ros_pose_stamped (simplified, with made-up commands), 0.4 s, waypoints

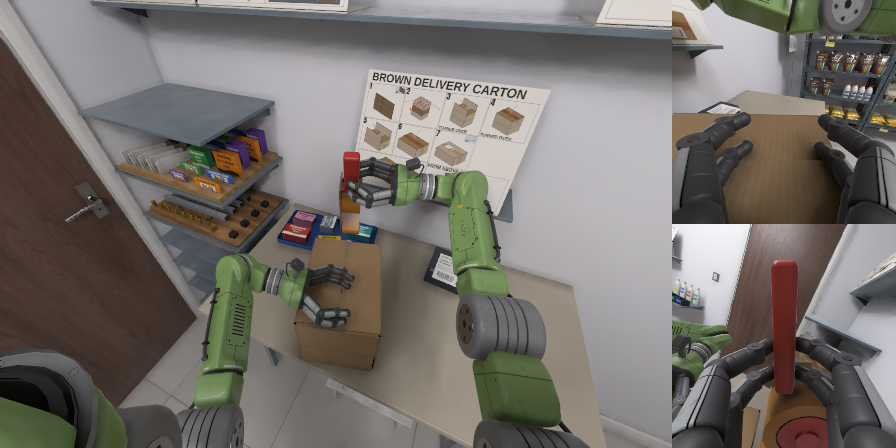R 640 75 429, -6 100 0, 91 6 40, 15, tips 18 -15 146, 18 16 146, -18 15 146, -18 -16 146. L 454 59 234, 5 -98 -21, -100 -5 0, 74, tips 19 45 146, 18 -45 147, -18 -45 147, -18 45 147. Base. Camera 114 16 785, 72 14 -68, 19 -98 0
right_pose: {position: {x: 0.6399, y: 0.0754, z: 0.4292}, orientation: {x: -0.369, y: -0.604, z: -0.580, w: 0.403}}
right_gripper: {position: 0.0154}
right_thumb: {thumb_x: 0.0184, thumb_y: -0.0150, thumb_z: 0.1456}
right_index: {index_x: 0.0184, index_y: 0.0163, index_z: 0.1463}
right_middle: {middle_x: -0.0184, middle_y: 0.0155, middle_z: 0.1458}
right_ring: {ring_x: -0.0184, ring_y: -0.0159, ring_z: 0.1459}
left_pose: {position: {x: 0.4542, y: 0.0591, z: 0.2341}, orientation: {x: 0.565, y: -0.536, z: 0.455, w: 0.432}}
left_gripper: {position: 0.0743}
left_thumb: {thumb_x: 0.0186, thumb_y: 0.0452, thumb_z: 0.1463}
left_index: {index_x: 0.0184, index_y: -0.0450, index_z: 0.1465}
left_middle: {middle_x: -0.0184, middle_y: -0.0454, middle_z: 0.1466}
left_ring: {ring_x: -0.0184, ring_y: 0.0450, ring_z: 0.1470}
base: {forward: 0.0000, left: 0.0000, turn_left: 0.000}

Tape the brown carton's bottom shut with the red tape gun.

right_pose: {position: {x: 0.6561, y: 0.0808, z: 0.3808}, orientation: {x: -0.397, y: -0.585, z: -0.560, w: 0.432}}
right_gripper: {position: 0.0015}
right_thumb: {thumb_x: 0.0183, thumb_y: 0.0082, thumb_z: 0.1345}
right_index: {index_x: 0.0184, index_y: -0.0190, index_z: 0.1260}
right_middle: {middle_x: -0.0184, middle_y: -0.0181, middle_z: 0.1265}
right_ring: {ring_x: -0.0184, ring_y: 0.0185, ring_z: 0.1262}
left_pose: {position: {x: 0.4541, y: 0.0595, z: 0.2275}, orientation: {x: 0.567, y: -0.538, z: 0.451, w: 0.430}}
left_gripper: {position: 0.0746}
left_thumb: {thumb_x: 0.0187, thumb_y: 0.0455, thumb_z: 0.1461}
left_index: {index_x: 0.0184, index_y: -0.0452, index_z: 0.1464}
left_middle: {middle_x: -0.0184, middle_y: -0.0519, middle_z: 0.1463}
left_ring: {ring_x: -0.0184, ring_y: 0.0490, ring_z: 0.1470}
